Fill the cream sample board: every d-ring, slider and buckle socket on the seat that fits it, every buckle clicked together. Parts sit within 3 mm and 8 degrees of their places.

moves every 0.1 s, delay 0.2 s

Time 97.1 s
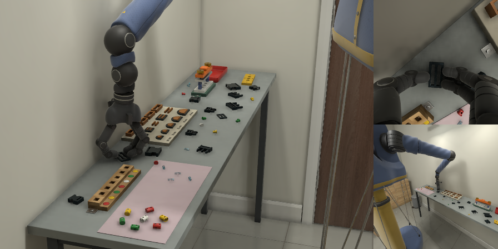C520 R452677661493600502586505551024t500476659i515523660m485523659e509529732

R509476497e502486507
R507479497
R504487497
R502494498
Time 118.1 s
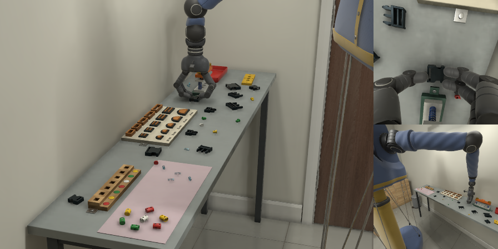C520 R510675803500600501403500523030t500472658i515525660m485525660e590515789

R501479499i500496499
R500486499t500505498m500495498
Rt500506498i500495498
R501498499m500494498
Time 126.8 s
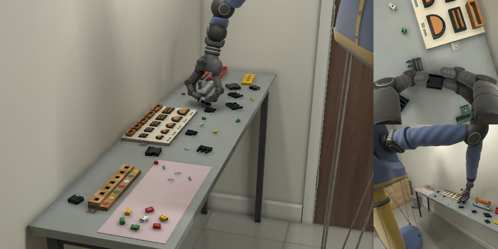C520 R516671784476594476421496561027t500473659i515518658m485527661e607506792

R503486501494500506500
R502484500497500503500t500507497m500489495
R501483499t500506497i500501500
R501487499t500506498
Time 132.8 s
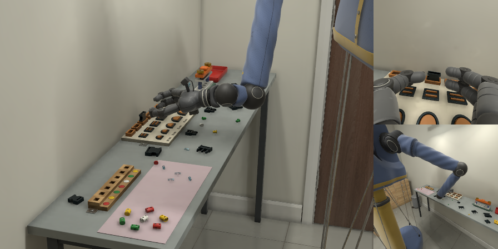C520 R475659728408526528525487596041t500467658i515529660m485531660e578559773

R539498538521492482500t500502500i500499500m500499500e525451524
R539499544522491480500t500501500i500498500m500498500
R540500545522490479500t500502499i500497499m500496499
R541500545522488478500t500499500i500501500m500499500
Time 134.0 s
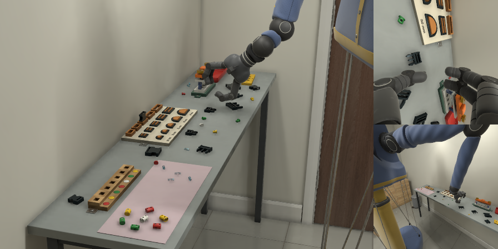C520 R528659782436571529440430538036t500470659i515528660m485528660e614499793

R539500544512479478500
R539500545511478479500
R539500545510477479500
R539500545509477479500
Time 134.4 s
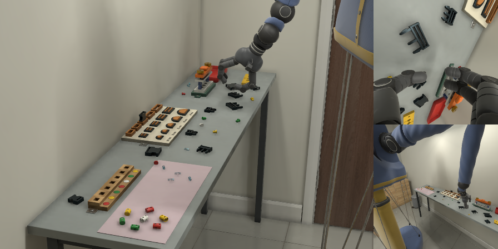C520 R545661803452583527414450500036t500470659i515528660m485529660e622485792

R538500544507476479500
R538501544506475479500
R538502543505476480500
R532502537503479484500
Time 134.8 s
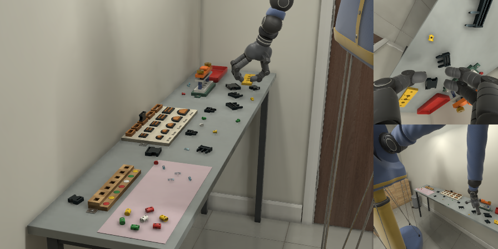C520 R563662824470592524410481461036t500470659i515528660m485529660e624478791

R526503529502483487500
R515506516501490492500
R507507506501496496500
R503504502501499498500
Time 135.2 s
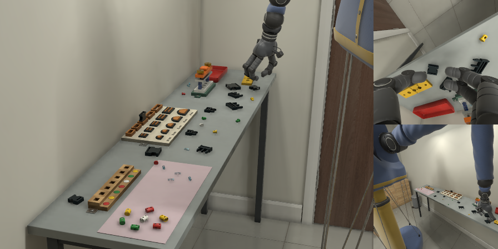C520 R576664839484596522424502435036t500470659i515528660m485529660e621478791

hold
R500499498500500500500
hold
hold
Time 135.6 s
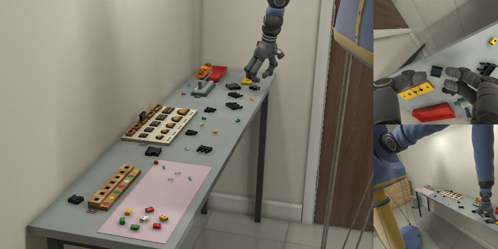C520 R577666840486597522425504433036t500470659i515528660m485529660e620480791

R500501500
R500504500
R499510500
R498515500
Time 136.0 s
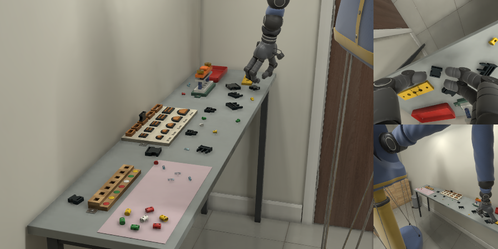C520 R577667840486597522426504433036t500470659i515528660m485529660e619480792

R499517499
R500515499
R500510499
R500505499
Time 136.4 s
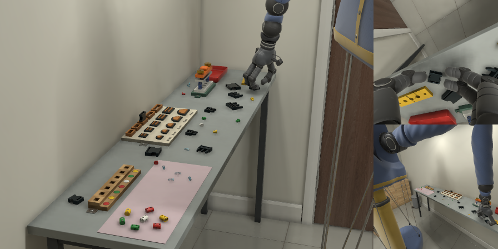C520 R576674841486597521426504433036t500470659i515528660m485529660e617486792

hold
R501499499
Rt500504500i500497501m500497500
Rt500505500i500490501m500490501
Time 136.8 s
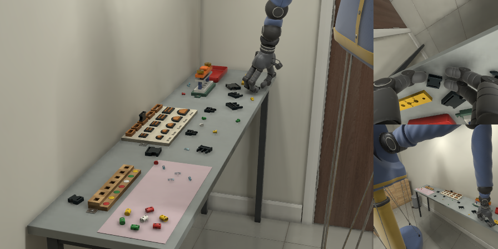C520 R576677841486597522425504433036t500470659i515528659m485529660e616490793

Rt500505500i500494501
Rt500503500i500495500m500495500
Rt500498500i500500499
Rt500501498i500498499m500497498
Rt500504497i500496498m500495497
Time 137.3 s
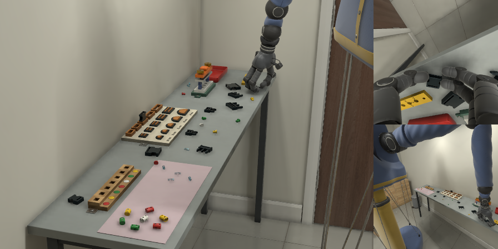C520 R576677841486597522425504433025t500474659i515521660m485522661e616490793

Rt500508496i500493497m500492497
Ri500494498
Rt500508497i500495499m500491497
R500497499t500508497m500490496
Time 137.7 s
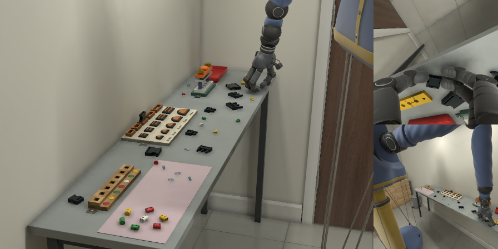C520 R576677841486597522426504433023t500474658i515518658m485521660e616490793

Rt500508497i500498500
R501497499t500508497i500498500m500488495
R501494499
R501490499
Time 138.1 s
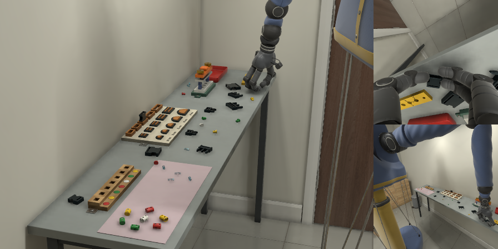C520 R576676841486597522426504433020t500475659i515513657m485522661e616489793

R500482499m500489496
R501476499t500506497i500501501m500490496
R501479500t500505498i500502501
R501487499t500504498m500491496
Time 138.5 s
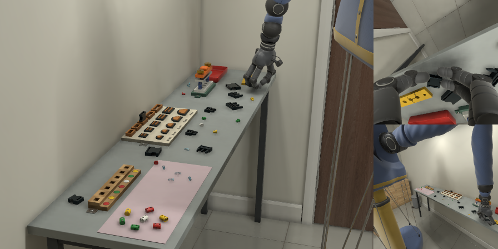C520 R576672841486597522426504433019t500475659i515512657m485522662e617486792

R501493500i500502501
Rt500503498i500502501m500492496
hold
hold
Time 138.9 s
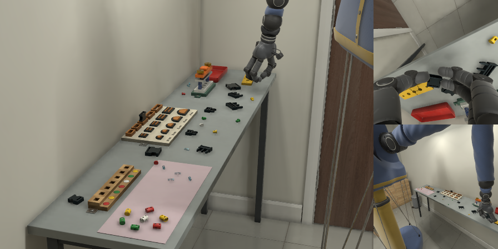C520 R576666841486597522426504433020t500475659i515513658m485522662e619481792

R498492495500502501500
R493485490500504503500t500505498m500492496e507495499
R484485480499510507500i500499500m500491496
R475489469499516510500
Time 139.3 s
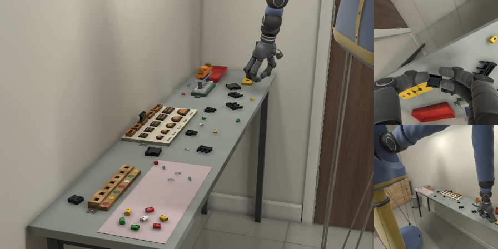C520 R576666840486597522425504434021t500475659i515515659m485521661e619480791

R467493458498520512500
R462494453496522515500
R461495452495523516500
R460495452495523516500
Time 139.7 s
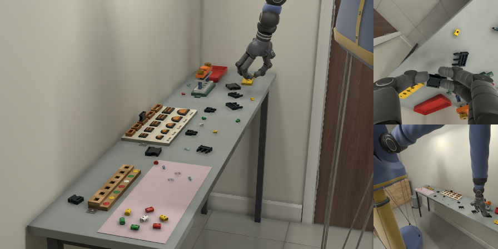C520 R565661827478595524412491453021t500474660i515514659m485521661e623476791

R460495451494523516500
R460495451493522516500t500505498i500501500m500492497
R460494451492521517500
R461494452491521517500
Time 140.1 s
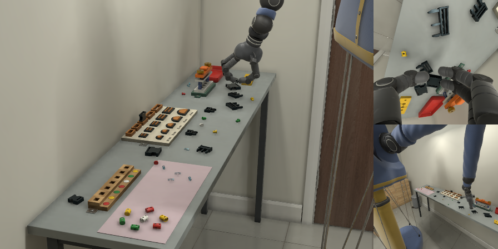C520 R547659806464590526407466488021t500474660i515514659m485521661e623480791

R460495451490521517500
R460495451490521517500
R461495451489520517500
R461495451488519518500
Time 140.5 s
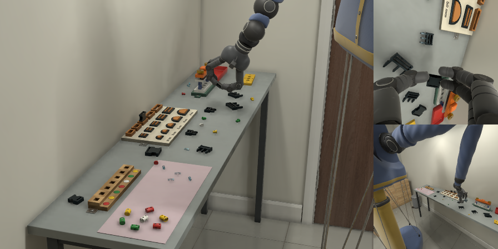C520 R528657785452583528420445524021t500474660i515515659m485521662e620489793

R461495452487518518500
R461495452487517518500
R460495452486517518500
R460495451485517518500
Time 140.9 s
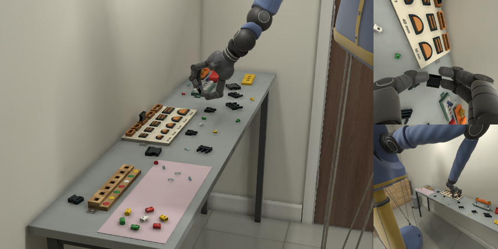C520 R510655763440574530448436556021t500474660i515515659m485521662e611502793

R460495451485516518500e468543491
R461495452485515517500
R460494452484514518500
R461497452483514518500
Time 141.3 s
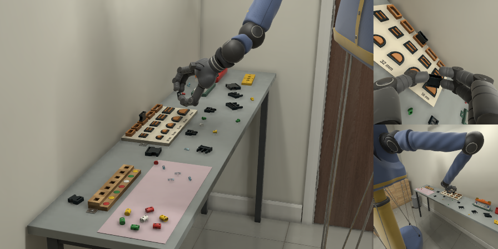C520 R492653742430564530482443580021t500474660i515515659m485521662e598521790

R458500456483512517500
R457506463485510516500
R460513476490507512500e473540477
R467517489495504507500e479525483
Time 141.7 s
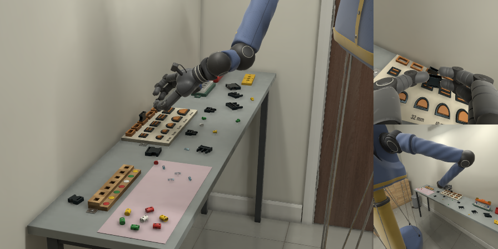C520 R473652721421554530512466593021t500474660i515515659m485521662e584542782

R479512498498502503500
R491507500
R498502501
hold
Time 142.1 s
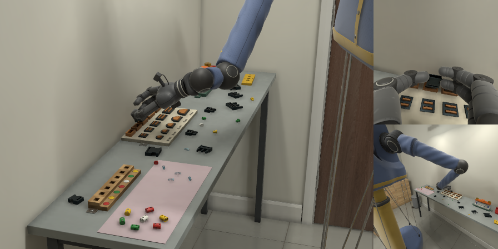C520 R459658715418548531524479595021t500474660i515515659m485521662e575555774

hold
hold
R500500500498499498500
R500503501497498496500
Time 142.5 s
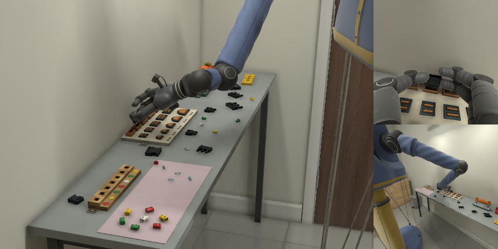C520 R458659715418548531523478595021t500474660i515515659m485521662e574556773

R500503501496498495500
R500503500496499495500
R500503500
R501503500499499499500
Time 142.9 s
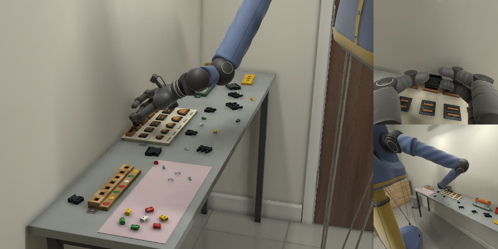C520 R457661716420553528521481596021t500474660i515515659m485521662e576552775

R499501499
R498499498500500502500
R500500497501499507500
R504502498503499512500e504526490
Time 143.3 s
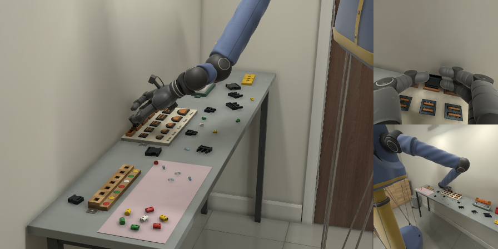C520 R457663716421555526519483597021t500474660i515515659m485521662e577551776

R507502498503499515500e508536486
R508502499501499516500e512536486
R509503501498500516500e513532487
R508503502497501512500
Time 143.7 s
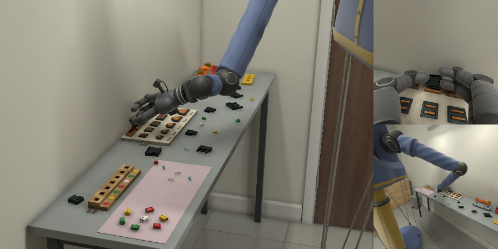C520 R457663715413543525520484597021t500475660i515515659m485521662e578561772

R505503501498500507500
R501499500500500503500
Rt500505498m500493496
hold
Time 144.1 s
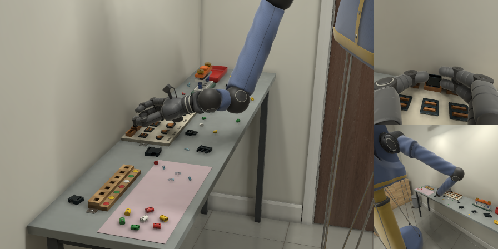C520 R459664716407529524522490597021t500474660i515515659m485521661e582569769

R501499499
R501500499
R501501499t500503499m500496499
R501502499t500500499m500500501
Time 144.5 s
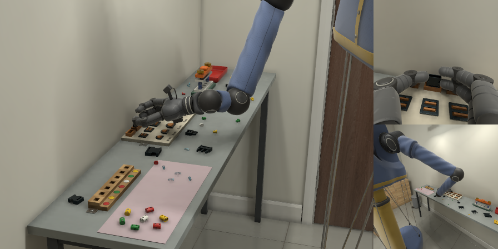C520 R459664716407529524522490597021t500474660i515515659m485520661e582570768

Rt500498500i500502500m500502500
Rt500497500i500503500m500503500
R503497499t500495500i500505500m500505499
R507494497t500494499i500510500m500507499
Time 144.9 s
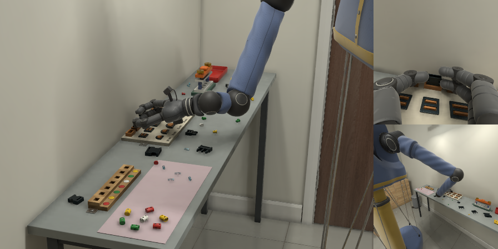C520 R460665716407528524522490597022t500474660i515515659m485521662e582571768

R517489494t500498499i500509501m500505499
R528482490501499499500t500501499i500507501
R531480487507497496500t500495500i500511501m500508500
R527484485515494491500i500510501
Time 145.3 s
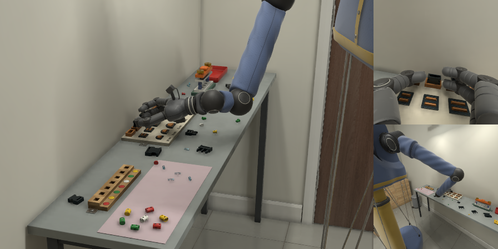C520 R463663715407529524522490597035t500468659i515524659m485527660e583570769

R518491481523490485500e497484508
R509496480530486480500t500498500e491480508
R505499479533482477500e491477509
R505500479533478476500e491474510
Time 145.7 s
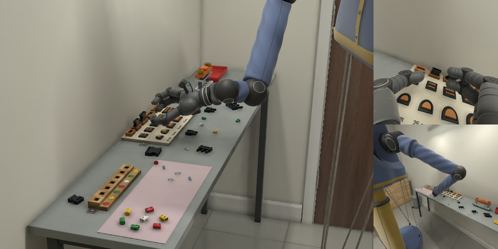C520 R475657708410537523510467594048t500464659i515534660m485534661e586565773

R505499480532477477500
R504499481528477478500
R504499482525477480500
R504499485521478482500
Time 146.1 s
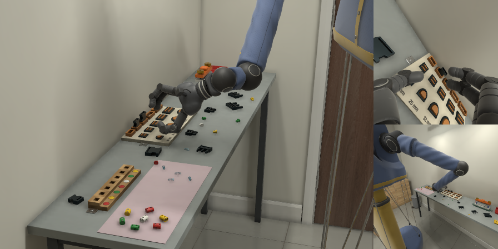C520 R477659700419555521468429563049t500463659i515535660m485535661e581556775

R503499486517480484500
R503499488516481485500
R503499488515480486500e490487501
R503500487515478485500e485490498
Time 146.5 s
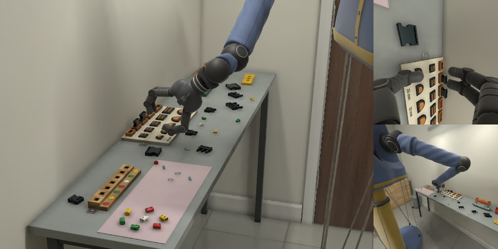C520 R478659693429569517434427521049t500463659i515535660m485535661e578548778

R503500487515478485500
R503500486516475484500
R502500484516471482500
R503501483516467481500e467500485
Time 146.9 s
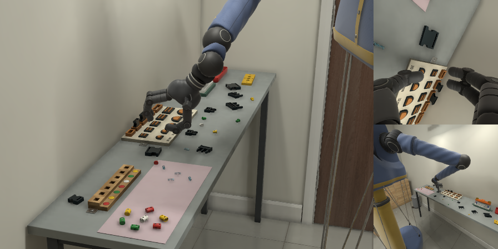C520 R479660687439578514421442481049t500463659i515535660m485535661e572546776

R503501481516464480500e462499482
R503500481516461480500e463500481
R503500480514460481500e465499481
R503502481511462482500
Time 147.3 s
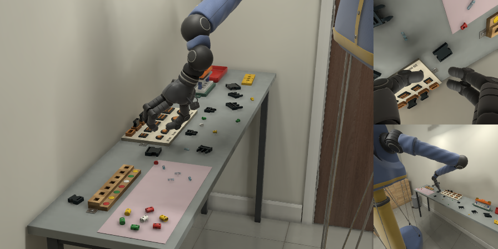C520 R481661679455589509433473431049t500463659i515535660m485535661e559546770

R503503484507468485500
R503504488504477489500
R502506493502487494500
R501507497501495497500
